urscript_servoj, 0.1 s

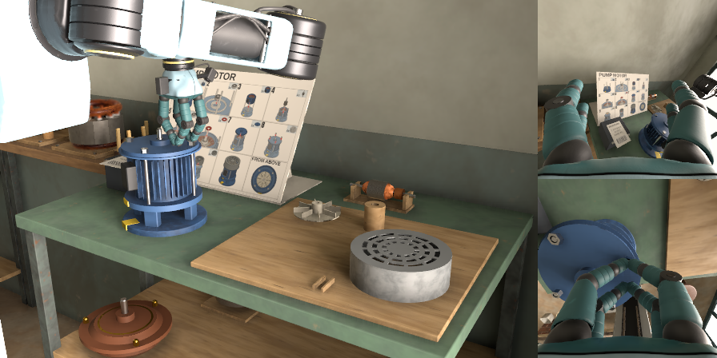R joints 76 28 -81 110 -101 96 -2, 403 -47 189, 1 0 -100, -14 -99 0, 0, tips 20 -5 130, 19 8 131, -19 5 131, -19 -5 131. L joints -1 22 55 127 -81 85 -108, 412 367 403, 80 -60 -7, -55 -77 32, 112, tips 19 66 131, 19 -66 131, -19 -66 131, -19 66 131. Torso joints 772. Base. Camera -441 -784 472, 80 51 -32, 54 -84 -1
servoj([1.3320, 0.4937, -1.4201, 1.9168, -1.7705, 1.6745, -0.0297]) # right
rq_move(255) # right
set_thumb([0.020, -0.005, 0.130]) # right
set_index([0.019, 0.008, 0.131]) # right
set_middle([-0.019, 0.005, 0.131]) # right
set_ring([-0.019, -0.005, 0.131]) # right
servoj([-0.0192, 0.3813, 0.9638, 2.2193, -1.4206, 1.4818, -1.8839]) # left
rq_move(0) # left
set_thumb([0.019, 0.066, 0.131]) # left
set_index([0.019, -0.066, 0.131]) # left
set_middle([-0.019, -0.066, 0.131]) # left
set_ring([-0.019, 0.066, 0.131]) # left
set_torso([0.772])
set_base([0.000, 0.000, 0.0000])

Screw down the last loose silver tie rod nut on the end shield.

servoj([1.2951, 0.4467, -1.3908, 1.8635, -1.7911, 1.6996, 0.6004]) # right
rq_move(254) # right
set_thumb([0.019, 0.009, 0.123]) # right
set_index([0.019, -0.013, 0.119]) # right
set_middle([-0.019, -0.016, 0.118]) # right
set_ring([-0.019, 0.016, 0.118]) # right
servoj([-0.0188, 0.3820, 0.9646, 2.2203, -1.4197, 1.4820, -1.8822]) # left
set_base([0.000, 0.000, 0.0001])
